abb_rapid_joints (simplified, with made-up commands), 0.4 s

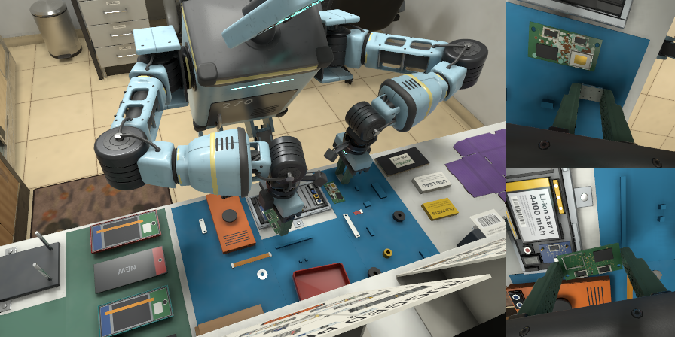R joints 128 23 -90 100 96 -92 -21, 488 -61 62, 0 -1 -100, 99 14 0, 69. L joints 138 47 -108 132 95 -77 -6, 383 180 14, -1 -1 -100, -100 -4 1, 24. Torso joints 343. Base. Camera 882 -269 770, -60 22 -77, 30 95 4
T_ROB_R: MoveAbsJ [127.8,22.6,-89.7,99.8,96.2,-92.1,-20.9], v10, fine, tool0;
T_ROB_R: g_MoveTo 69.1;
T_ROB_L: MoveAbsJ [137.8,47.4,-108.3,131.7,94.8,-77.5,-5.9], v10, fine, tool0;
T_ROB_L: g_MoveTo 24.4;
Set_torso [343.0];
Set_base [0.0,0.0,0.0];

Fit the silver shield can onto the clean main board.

T_ROB_R: MoveAbsJ [128.6,11.7,-89.3,99.8,97.3,-91.2,-5.7], v300, fine, tool0;
T_ROB_R: g_MoveTo 59.3;
T_ROB_L: MoveAbsJ [138.1,47.4,-108.0,131.7,95.2,-77.6,-6.0], v10, fine, tool0;
T_ROB_L: g_MoveTo 0.0;
Set_torso [338.7];
